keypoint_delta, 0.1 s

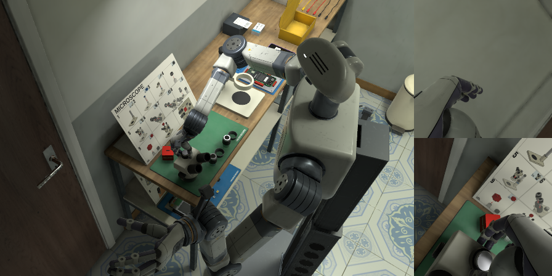R -41 1295 909, 26 95 -16, -81 31 50, 36, tips 14 23 124, 23 74 125, 6 74 125, -10 40 61, -21 40 55. L -148 760 314, -98 -17 0, -6 35 94, 96, tips 15 12 123, 21 -106 124, 4 -106 125, -13 -107 122, -28 -104 102. Base. Camera 2241, 3 79 61, 100 -4 0

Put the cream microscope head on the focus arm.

R500500500487505508512495493t505545480i498478494m499478492r500501497l500500499 L499500500 B500500500
